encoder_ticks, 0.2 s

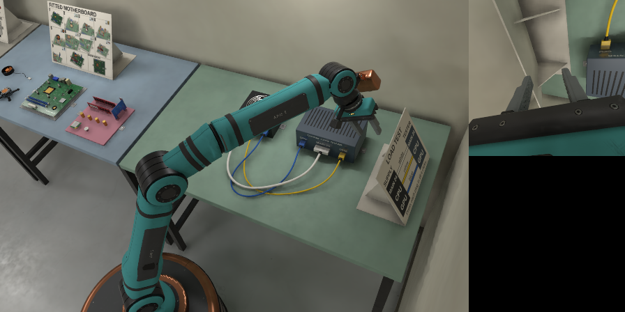R joints 11 20 67 -18 72 -35, 905 -231 232, 29 -36 -89, -38 81 -45, 50. Base. Camera 200 -759 1227, 27 57 -78, 80 -58 -15
2173,2273,2815,1841,2864,1647,50,0,0,2048

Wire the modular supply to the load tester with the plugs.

2192,2308,2762,1812,2868,1635,50,0,0,2048
